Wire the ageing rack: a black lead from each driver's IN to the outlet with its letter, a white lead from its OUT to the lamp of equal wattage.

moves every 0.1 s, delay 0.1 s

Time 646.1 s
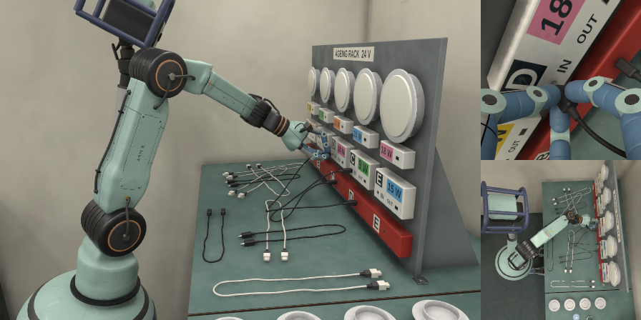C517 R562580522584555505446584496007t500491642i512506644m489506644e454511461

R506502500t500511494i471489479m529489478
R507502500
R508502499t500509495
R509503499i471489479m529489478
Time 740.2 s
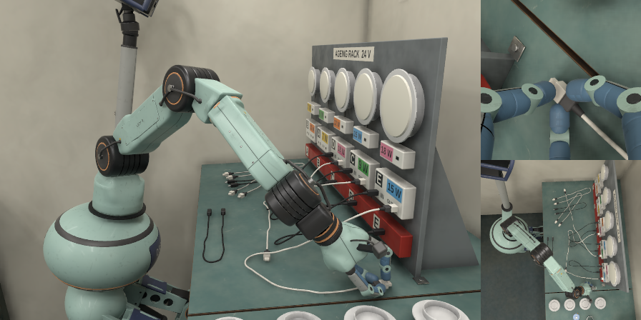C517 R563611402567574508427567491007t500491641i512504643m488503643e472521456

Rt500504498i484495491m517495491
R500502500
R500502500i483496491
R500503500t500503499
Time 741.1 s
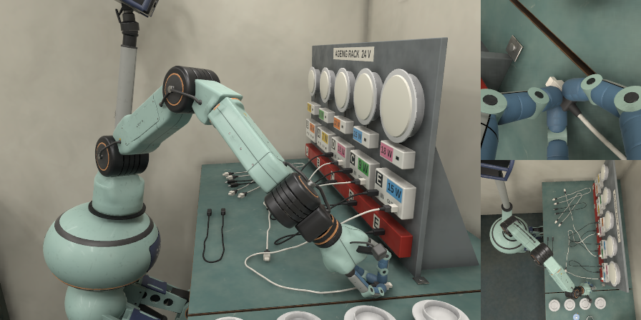C517 R563612402567574508427568491006t500493641i513503643m488503643e473522456

hold
hold
Rm518496490
hold
R500500500
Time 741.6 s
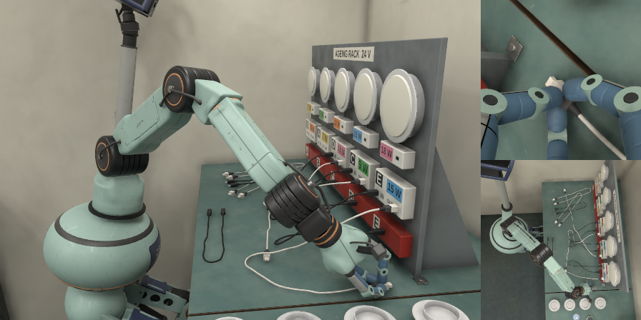C517 R563612402567574508427568491005t500493641i512503643m488503643e473522456

R500496500
R500491500t500502499m518497490
R499488500i481497490m519497490
R498486500
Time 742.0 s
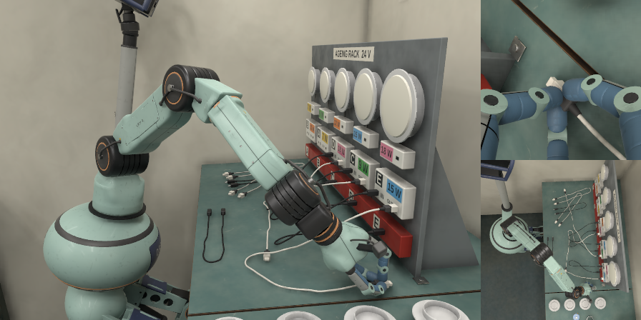C517 R563610402567574508427567491005t500493641i512503643m488503643e472520456

R497483500
R496483500
R496485500
R497489500i481497490
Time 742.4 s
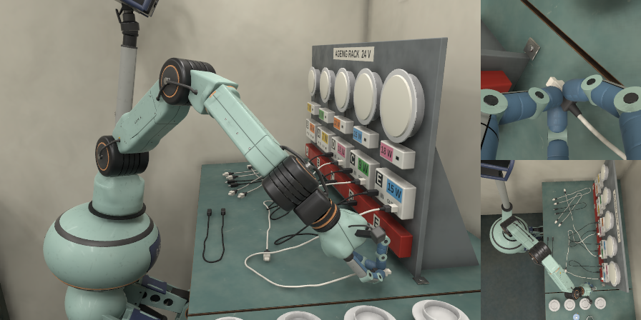C517 R561603402567574508427567492005t500493641i512503643m488503643e470516458

R499495500
Ri481498490
Rm520497489
hold
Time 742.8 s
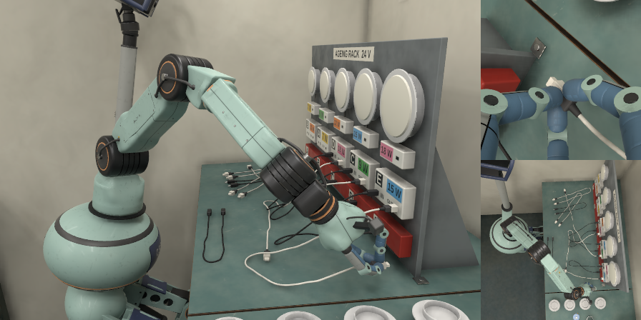C517 R561601402567574508427567491005t500493641i512504643m488503643e469516458

R499496501t500501500
R499487505499500500500
R497478511499500499500
R493472517499500499500
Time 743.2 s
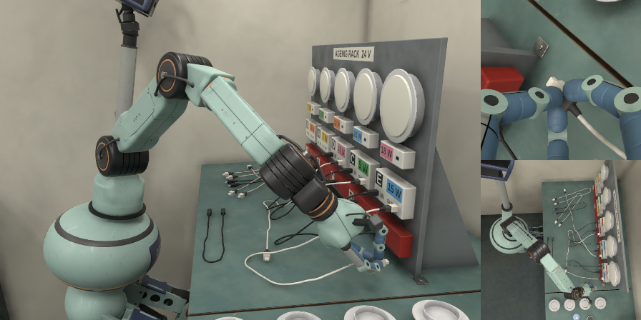C517 R561598403567574507427567491005t500493641i512504643m488503643e469514460

R488466524
R483463533i480497490
R481464540500501501500i480497489
R481465545501503501500t500506497i482493490m518493490
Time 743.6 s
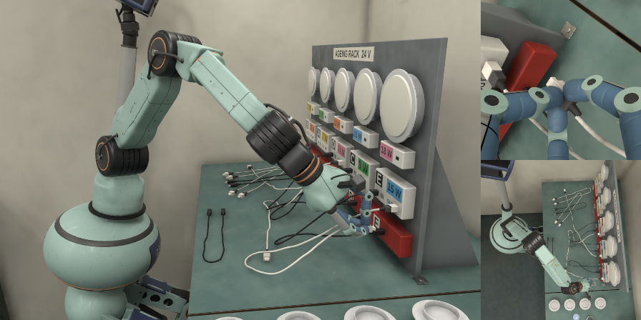C517 R554582415568573506427568491005t500493641i512504643m488503643e459497475

R483467549501504502500
R486468551501504502500
R493470553501503501500
R501473554501503499500
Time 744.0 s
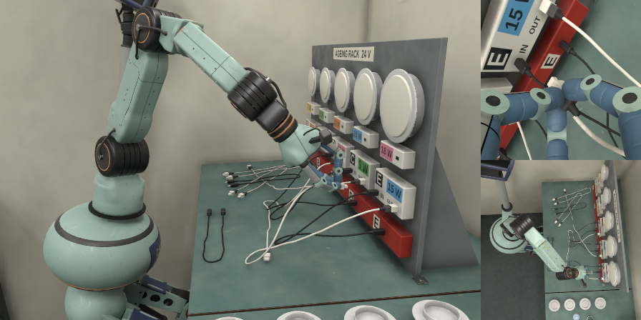C517 R547568434567574503426567495004t500494641i512503644m488502644e449487490

R512476551500501498500
R523479544500499497500
R530485532501498497500
R533490521501497497500
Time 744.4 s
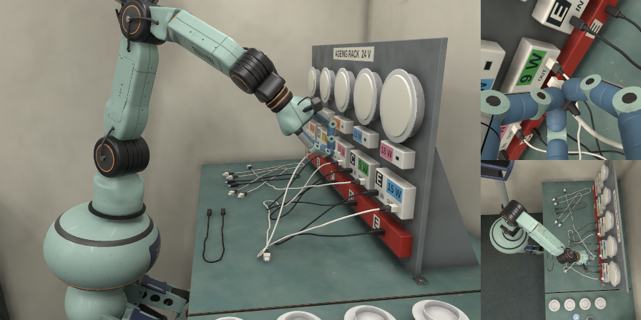C517 R551558456569572501428569497004t500494641i512503644m488502644e440482502

R529495512500496497500
R522498506500496498500
R513499502t500504498
R506500500
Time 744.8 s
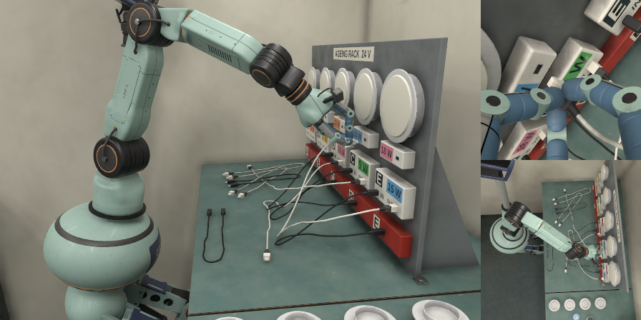C517 R564555463571570505431572493004t500494641i512503644m488502644e446484500

R501499500500500499500m519495489
Ri482495490
hold
hold
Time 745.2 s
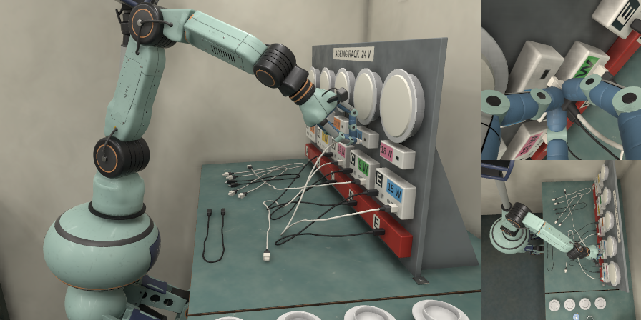C517 R564555463572569505431572493004t500495641i512503644m488503644e446484500

R500500500501500498500
R500500500501500495500
R500500499501500494500
R501501499501500495500
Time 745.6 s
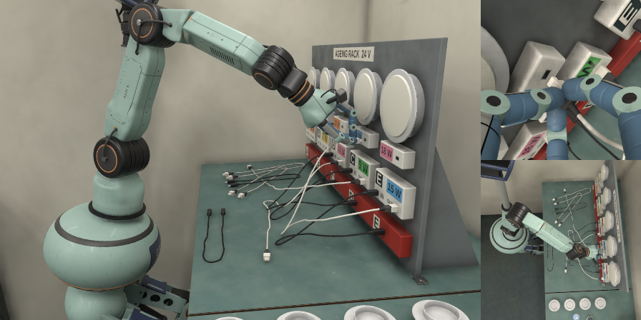C517 R565555463574567506434575494004t500495641i512503644m488503644e446484500

R503500500i481495490
R504500500
R504500500
R504501500
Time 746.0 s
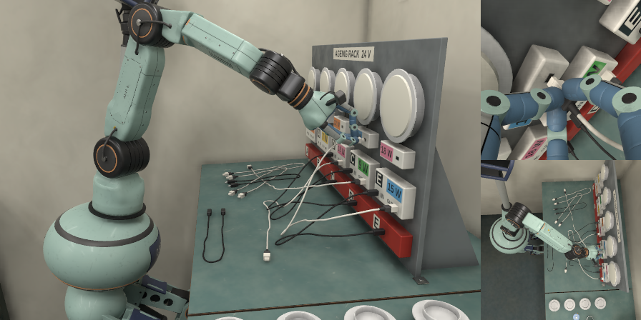C517 R566554463577563507437578495004t500495641i512503644m488503644e446484499

R504501501i481495489
R504501501
hold
R503501500
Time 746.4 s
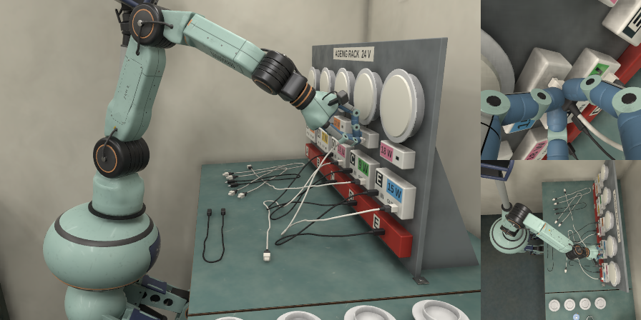C517 R567555463577563507437578495004t500495641i512503644m488503644e447485499

hold
hold
R505502500t500505497i478492486m522492486
R507503501t500508495i474490482m526490482
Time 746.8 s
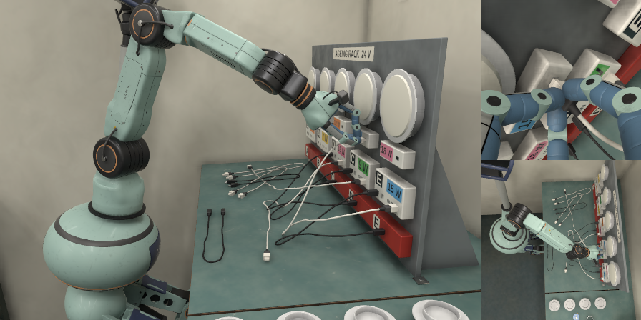C517 R567554463577563507437578495004t500495641i512503644m488503644e447485499

R508503501i473490481m527490481
R508503501t500508495
R508503501
R508503501
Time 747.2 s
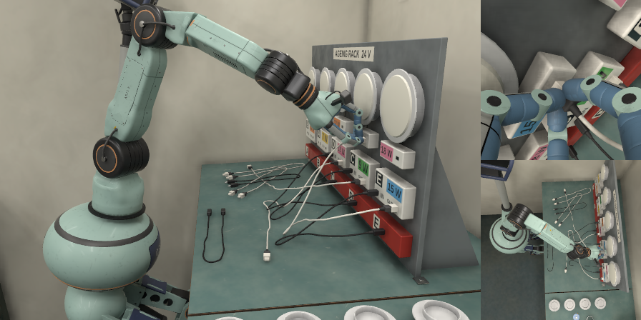C517 R569554463577563506437578495003t500496640i512503644m488503644e448485499

hold
hold
R505503500t500506497i475491483m525491483
R503502500t500505498i476492484m524491484
R501501500i476492485m524492485
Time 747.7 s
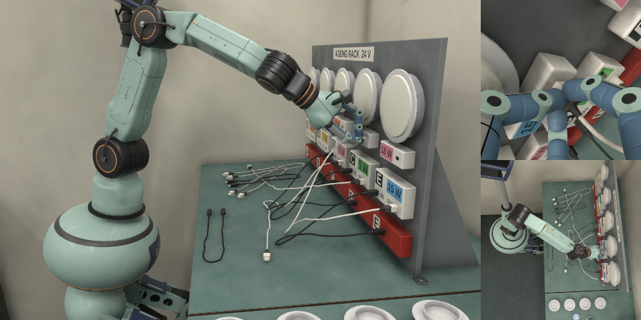C517 R569554463577563507437578495003t500496640i512503644m488503644e448485499

R499501500
Rt500504497i477493485m523493485
hold
Ri477493486m523493486
Rt500504498i477494486
Rt500503498i483494490m517494490
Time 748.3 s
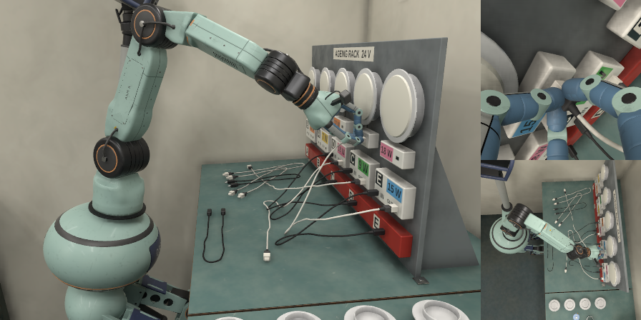C517 R568555463577563507437578495004t500494641i512502644m488502644e448485499

Rt500501499i494498497m506498497
Rt500499500i501501500m499501500
R500500500t500497500i503502500m497502500
Rt500495501i504503500m496503500
Rt500488503i506506501m494506501
Rt500488504i505507502m495507502
Rt500490504
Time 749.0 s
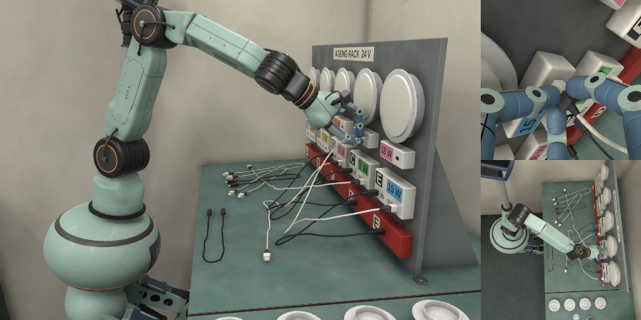C517 R568555463577563507437577495014t500489642i516505644m484505644e448485499

Rt500494503
R499499500t500493503
R499499500t500492504i500501501m500501501
R500499500t500491504
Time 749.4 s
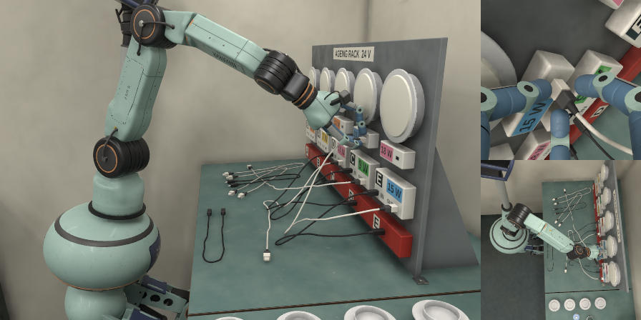C517 R568554463577563507437578495026t500482645i520511646m480510646e447485499

hold
Rt500490503
Rt500490503
R500499500t500489503
R495494500500503498500t500489503
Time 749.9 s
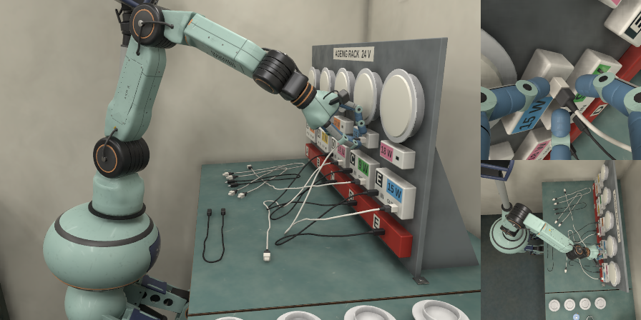C517 R567554463577563507437577495027t500480646i520511647m480511647e447485499

R489489500501506497500t500489503
R483487502502510495500t500502499
R480489502504514493500t500506499
R479493503507519493500t500507498
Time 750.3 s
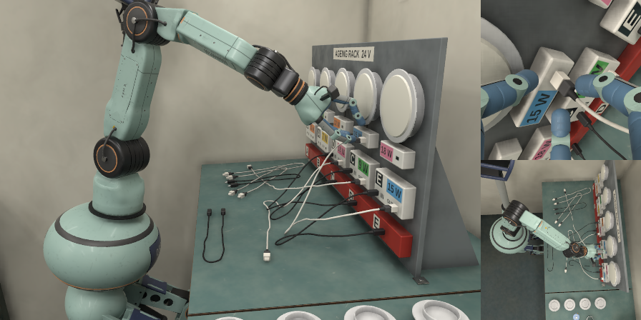C517 R562549463581558499442581504033t500471648i520511647m480511647e438481504

R479498503508522494500
R479503504509523496500
R480507504509523497500
R481510503509522498500
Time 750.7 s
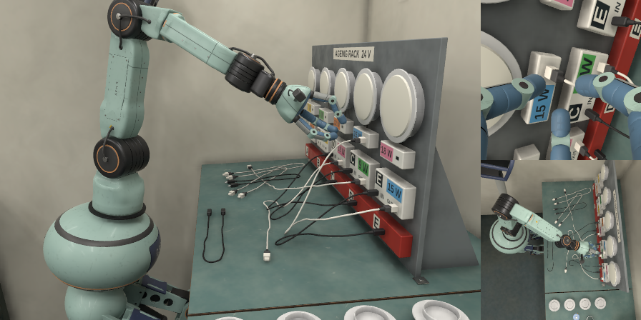C517 R554548463582553481453583529030t500476647i520511647m480511647e429479509

R480514503509522498500
R479517503509523497500
R478519503508524497500t500505500i496497500m505497500
R475522502508525499500
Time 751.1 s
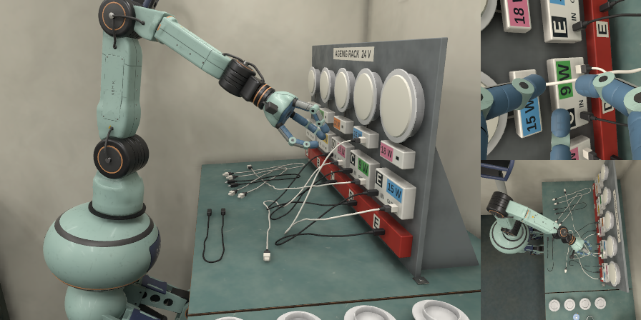C517 R543555464573554459474578557030t500477647i520511647m480511647e423478510

R473525501508526502500t500505500i495497500m505497500
R473526500508526505500t500505500i495497500m505497500
R472528499508526507500t500505500i495498500m505497500
R471530497507525510500t500505500i495497500m505497500
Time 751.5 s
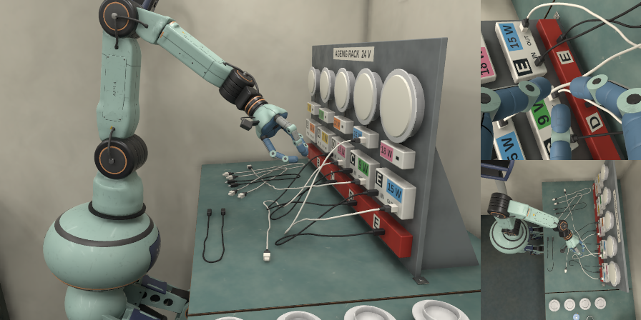C517 R530566463551563441496570571016t500483647i514508647m486508647e426479509

R469533494506524512500t500505500i495497500m505497500
R469539490504519514500t500505500i495497500m505497500
R470543485502514515500t500505500i495497499m505497499
R476544479502511514500t500505500i495497499m505497499
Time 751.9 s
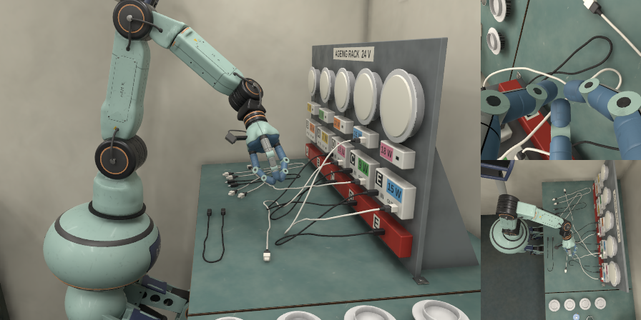C517 R518579460522572434507566575006t500489647i509505647m491505647e435480508

R485542475501508512500t500505500i495498500
R497534476500506509500t500501499i498499499m502499499
R504527478500505506500t500505498i494497497m507496497
R507519483500504503500i494496496
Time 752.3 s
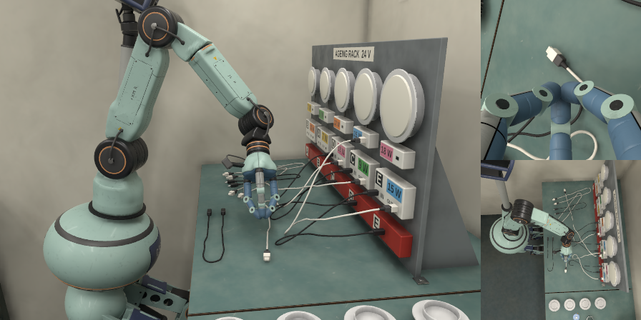C517 R511598449498574433505567574000t500492647i507504648m493504648e455488503

R507513488500502501500
R505506494500501500500t500505498
hold
R500500500
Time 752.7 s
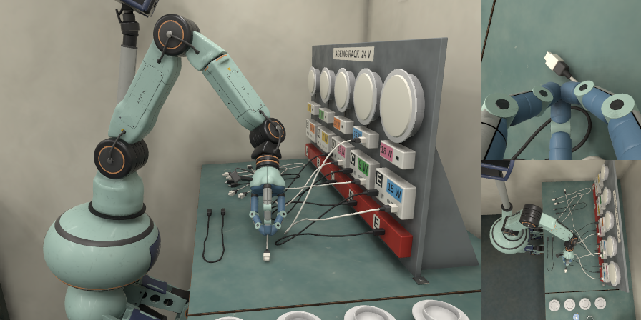C517 R513603444494575434506567574000t500492647i507504647m494503648e460491502

hold
hold
R499502495
R497504490
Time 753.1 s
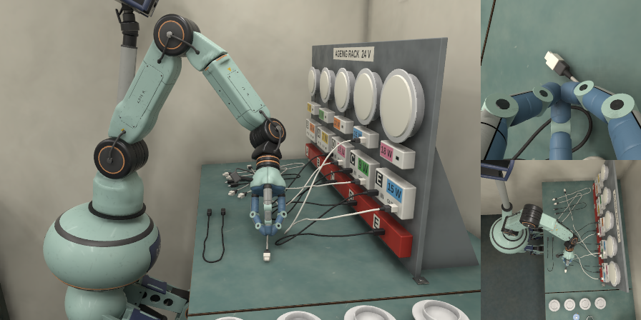C517 R513603444495574433506567574000t500492647i507504647m494503648e460491501

R497505487
R497505487500501500500t500504498
R497505487t500500498i498499498m502499497
R498505488t500492499i506504499m494504499
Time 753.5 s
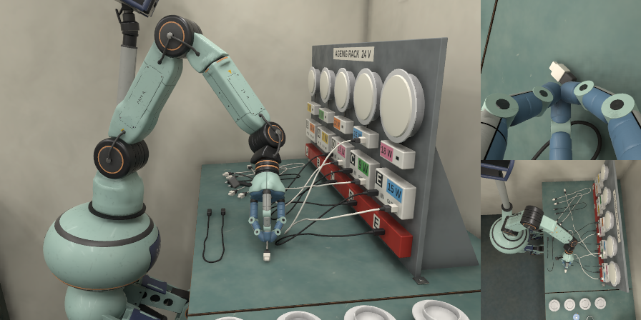C517 R512606439494575434507567574000t500492647i507504647m494503648e462493499

R499503492t500487499i511507499m488507499
R500502497t500488500m489507500
R500502498
R500502498
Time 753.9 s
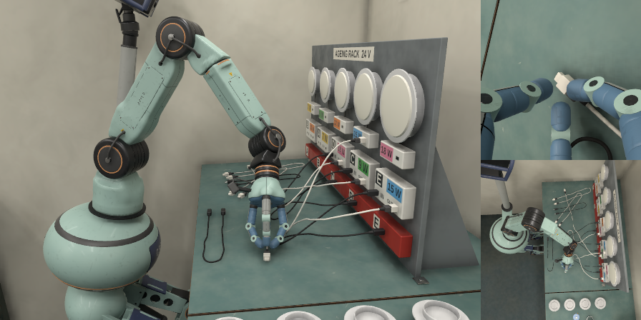C517 R511607436494575434507567574019t500481646i514508646m486508646e462493498

R499502498
R499503498m499500500
R500503498
R500503498
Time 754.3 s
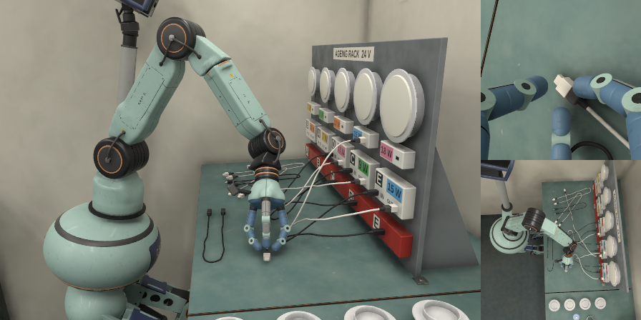C517 R511608435494575434507567574026t500479646i518510646m482511647e463494497

R500504498
R500505499
R500505499
R500504500
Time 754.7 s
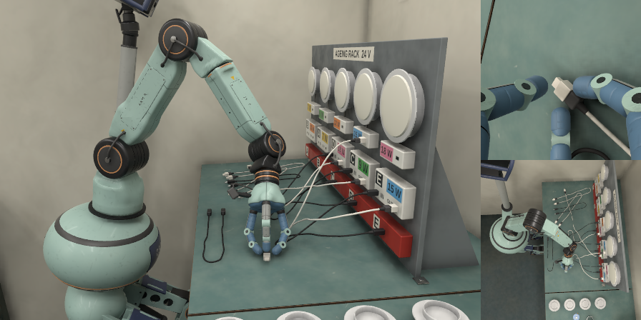C517 R511610434494574434507567574026t500479646i518510646m482510647e465495496

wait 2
R500501500i501501501
Rm500502500
Rt500501500i500501501m500501500
Rt500504499i495498498m506498498
R500502500t500510496i488494494m513493494
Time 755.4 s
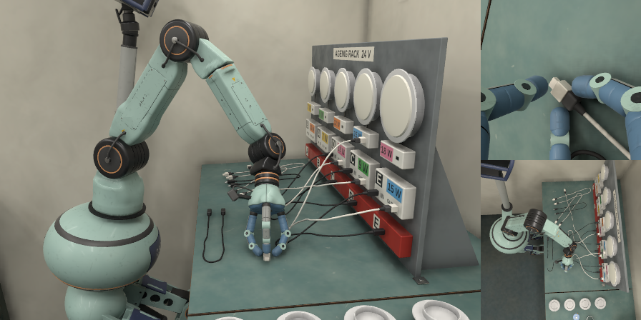C517 R511611434494574434507567574025t500479646i518509646m482509646e465495496

Rt500516493i481490489m520489489
Rt500514493i482490489m518490489
Rt500508496i485494492m516494492
Rt500501500i488497495m512498495
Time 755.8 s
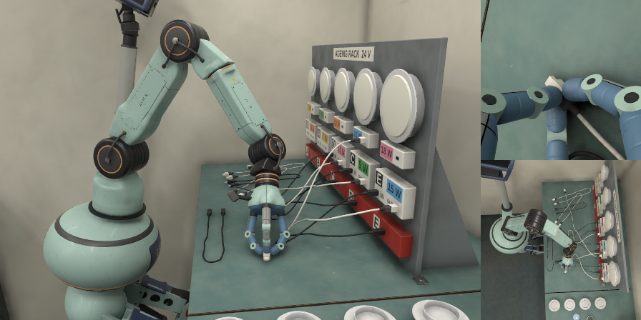C517 R511611434494575434507567574006t500493641i512503643m488502643e465495496

Rt500503499i485496492m516496492
R500502500i484495492m517495491
Rt500504498i483495491
R500502500t500505498i482494490m518494490
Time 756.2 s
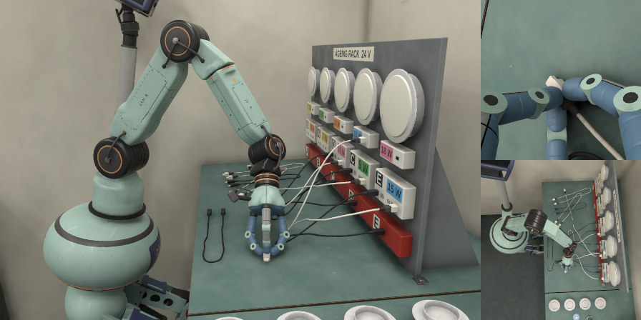C517 R511612434494574434507567574005t500493641i513503643m488502644e466495496

R500503499
hold
R500503499
hold
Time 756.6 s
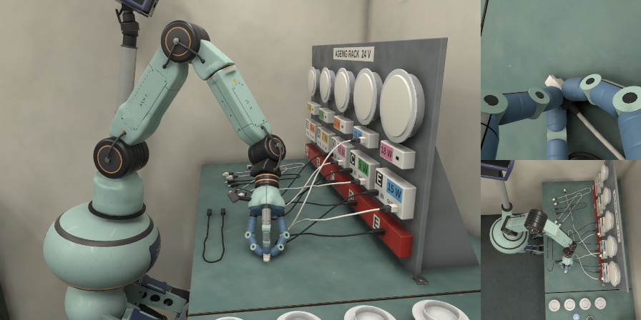C517 R511612434494574433507567574005t500493641i512503644m488502644e466496496

hold
R500503499
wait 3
R500501499
R500497499
